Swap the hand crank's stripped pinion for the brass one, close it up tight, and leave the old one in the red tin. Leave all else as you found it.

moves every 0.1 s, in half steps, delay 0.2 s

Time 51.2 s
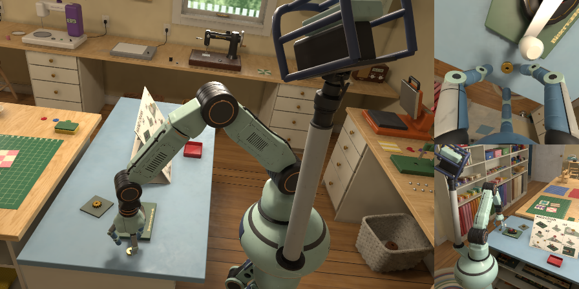C534 R455722432499600500600501496066t500458646i535521647m465520646e515599451

R494448541499554498500i501500500
R495480555500574497500
R495498561502584499500
R495500561502584499500
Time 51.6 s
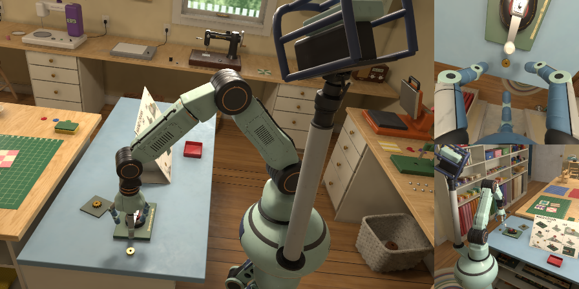C534 R454710440500600500591500459072t500456646i538522647m462522647e520593456

R496500562500586500500
R496500562500584500500
R496502559502578499500
R496500552502574499500
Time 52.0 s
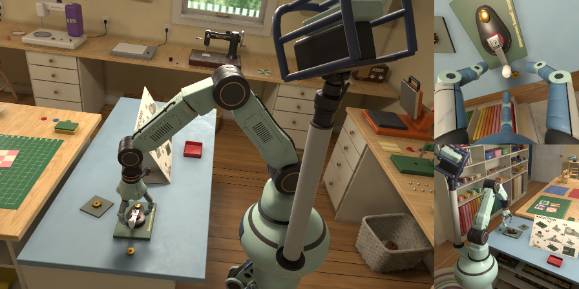C534 R454710453500600500549500413072t500456646i538522647m462522647e520593462

R497500538503554500500
R498500522501530502500
R499500508500512500500
hold
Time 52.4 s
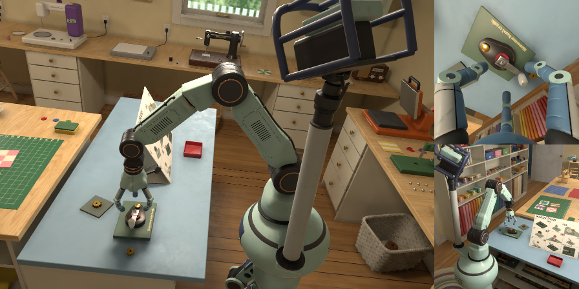C534 R453710462500600500510500401072t500456646i538522647m462522647e520593466

hold
hold
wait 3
R500514500500502500500t500504500i496497500m504498500
R498530501500504500500
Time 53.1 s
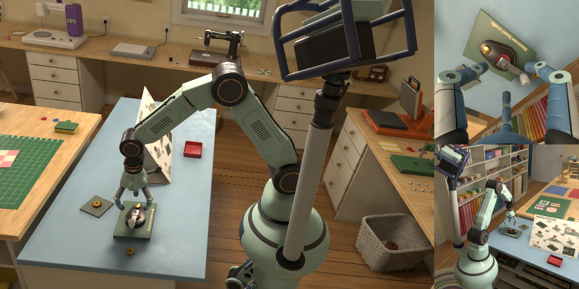C534 R453710462500600500509500400072t500456646i538522647m462522647e520593466

R498548501500506500500t500504501i496497500m504498500
R500558500501508502500t500504501i496498500m504498500
R500550500501506502500t500504500i495498500m504497500
R500532500500504500500t500505500i495498500m504497500
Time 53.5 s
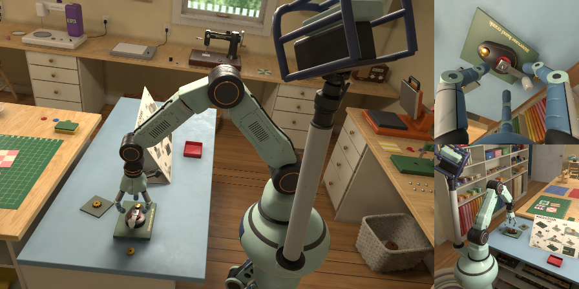C534 R453718462500600500506500400063t500460647i534519647m466520647e515597466

R500516500t500506500i496498500m504497500
R500510500t500505500i496497500m505498500
Rt500505500i496497500m505498500
Rt500505500i496497500m505498500
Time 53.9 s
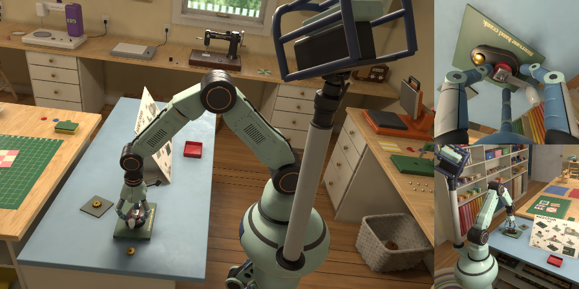C534 R453724462500600500503500400052t500466647i529517647m470517647e513599466

Rt500505500i496498500m504497500
Rt500505500i496498500m504497500
Rt500501500i496498500m504497500
Ri496498500m504498500
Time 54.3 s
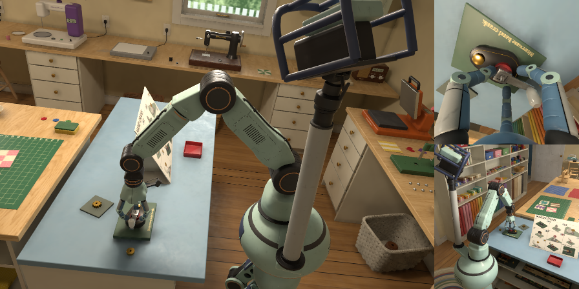C534 R453725462500600501503501400040t500471647i524514647m476514647e513599466

Rt500499499i496498500m505498500
Ri496498500m505498500
Ri496497500m504497500
Ri496497500m504497500
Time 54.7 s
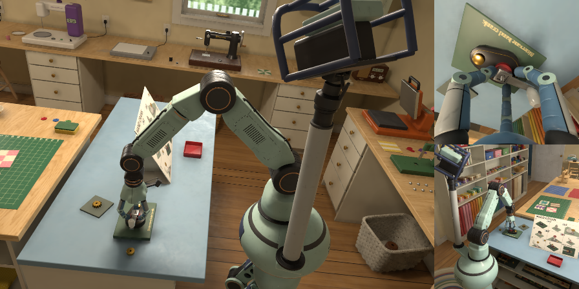C534 R453725462500600501503501400034t500471647i520512647m481511647e513599466

Ri495497500m505497500
Rt500502499i496498498m504498498
Rt500509497i490494494m510494494
Rt500514495i483491490m517490490
Rt500516494i483490489m518489489
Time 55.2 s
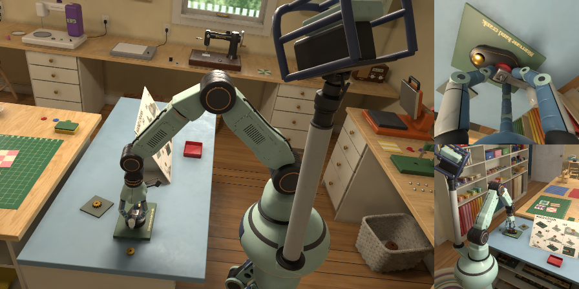C534 R453725462500600500503500400028t500471646i516509647m484509647e513599466

hold
Ri484489491m516489490
Ri485489491
hold
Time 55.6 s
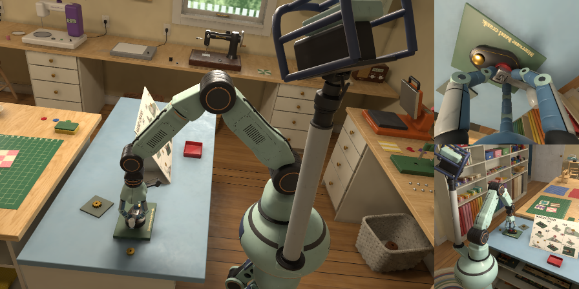C534 R453725462500600501503501400025t500472646i515509645m486509646e513599466

hold
R500496500
R500490500
R500484500
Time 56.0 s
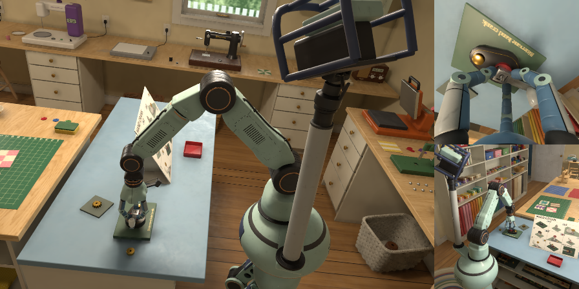C534 R453724462500600501503501400025t500472646i515509646m486509646e513599466

R500478500
R500466500
R494456499
R466456489500502500500
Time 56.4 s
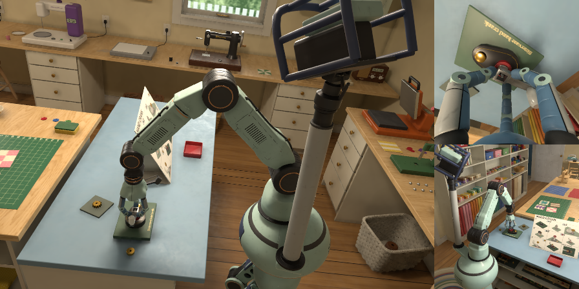C534 R453719462500600501503501400025t500472646i515509646m486509646e515597466

R436460477
R415478471500502500500
R407498470500504500500
R407518470
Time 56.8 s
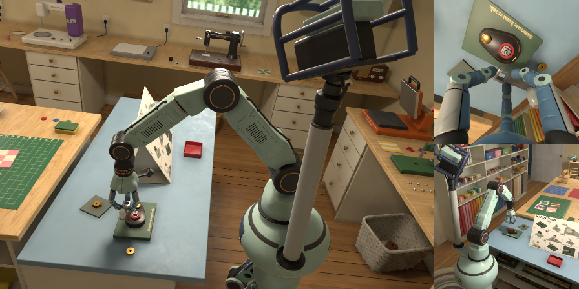C534 R441711458500600501502501400025t500472646i515509646m486509646e512600464

R419538473498502501500i486488491m515488490
R444566481498502501500
R468586489
R486586496500502503500
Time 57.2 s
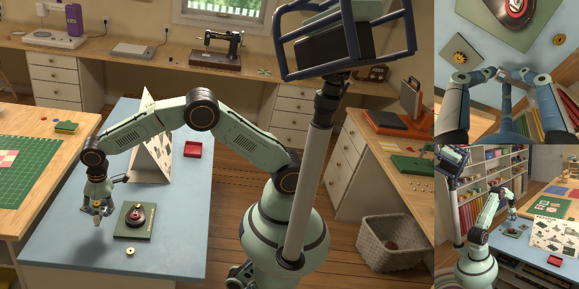C534 R424719453501600500500500400025t500472646i515508646m486508646e500616460

R497574500
R501550502
R501528502
R500514500
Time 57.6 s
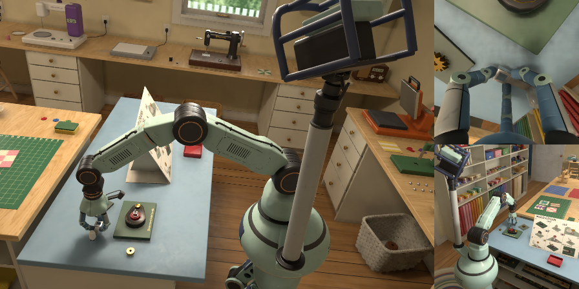C534 R422735452500600500499500400025t500472646i515508646m486508646e495626460

R500508500
hold
hold
R500500500
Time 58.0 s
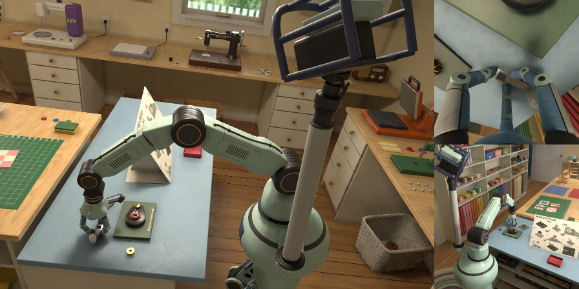C534 R422737452500600500499500400025t500472646i515508646m486508646e494627460

hold
Rt500512496i489491494m511491494
Rt500504499i496497498m504497498
R500498500500498500500t500499500i501500500m499500500
R500492500t500497500i503501500m497501500
R500482500t500495500i504502500m496502500
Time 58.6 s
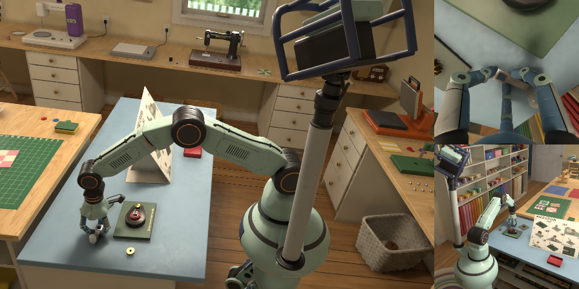C534 R422737452500600500500500400027t500471646i516509646m485509646e494627460

R500472500t500489500i514509500m485509500
R500466500t500492500i513508500m486508500
R500462500t500498500i509506500m490506500
R500464500t500504500
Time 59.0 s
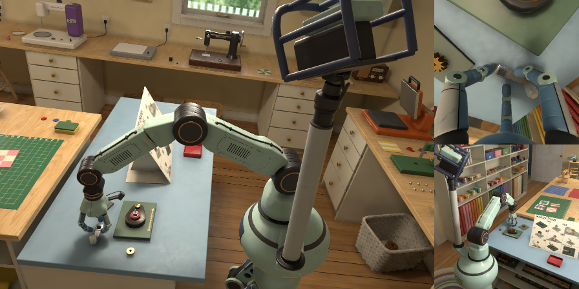C534 R422732452500600500500500400050t500461646i527515646m474515646e496624460

R500478500
hold
hold
hold
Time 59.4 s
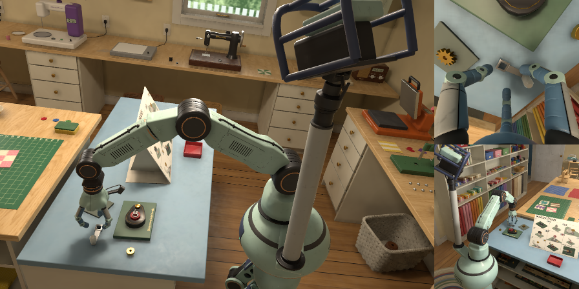C534 R422727452500600500500500400053t500465646i530517646m470517646e497621460

R500494500t500488500i511506500m489506500
R500484500t500478500i520511500m480511500
R500474500t500480500
R504468502500504500500
R522462508500520500500
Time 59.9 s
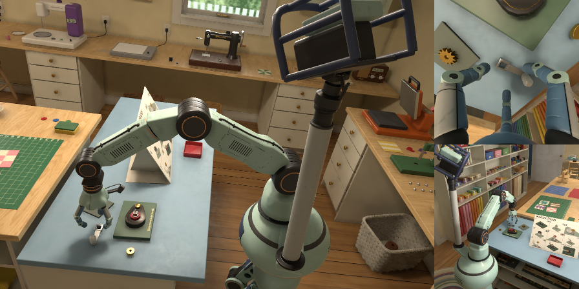C534 R422724452500600500500500400082t500450647i542524647m458524647e498620460

R542464517500540500500
R558476525500558500500
R569490529500568500500
R572498529500572497500
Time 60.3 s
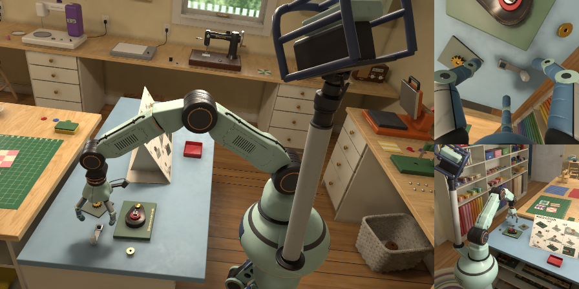C534 R428717455499600500479500402098t500443646i549528646m450528646e504609462

R572500529500572497500
R569500529502570499500
R564498526502564499500
R545500518499546498500
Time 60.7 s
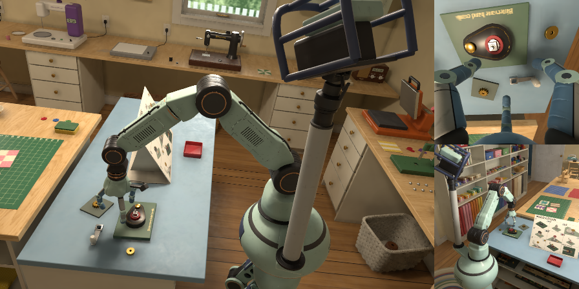C534 R444717461500600500432500427098t500443646i549528646m450528646e513599465

R526500510499526498500
R511500504502512499500
hold
R500500500
